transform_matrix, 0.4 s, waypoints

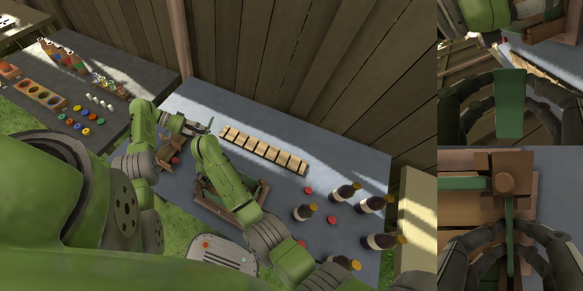R 369 154 48, -1 -1 -100, 19 98 -2, 3, tips 19 -10 146, 18 9 146, -18 9 146, -18 -10 146. L 483 213 184, 7 -93 -37, 32 37 -87, 37, tips 18 26 146, 18 -27 146, -18 -27 146, -18 26 146. Base. Camera 98 23 807, 49 16 -85, 32 -95 0
right matrix: -0.981 0.192 -0.006 0.369 0.192 0.981 -0.015 0.154 0.003 -0.015 -1.000 0.048; gripper: 0.003; thumb: 0.019 -0.010 0.146; index: 0.018 0.009 0.146; middle: -0.018 0.009 0.146; ring: -0.018 -0.010 0.146
left matrix: -0.943 0.325 0.073 0.483 0.055 0.369 -0.928 0.213 -0.328 -0.871 -0.366 0.184; gripper: 0.037; thumb: 0.018 0.026 0.146; index: 0.018 -0.027 0.146; middle: -0.018 -0.027 0.146; ring: -0.018 0.026 0.146
base: 0.000 0.000 0.000

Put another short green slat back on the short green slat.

right matrix: -0.981 0.192 -0.007 0.369 0.192 0.981 -0.014 0.153 0.004 -0.015 -1.000 0.048; gripper: 0.010; thumb: 0.019 -0.013 0.146; index: 0.018 0.015 0.146; middle: -0.018 0.014 0.146; ring: -0.018 -0.014 0.146
left matrix: -0.943 0.325 0.072 0.483 0.057 0.370 -0.927 0.213 -0.328 -0.870 -0.368 0.184; gripper: 0.022; thumb: 0.018 0.015 0.143; index: 0.018 -0.011 0.142; middle: -0.018 -0.012 0.142; ring: -0.018 0.012 0.142
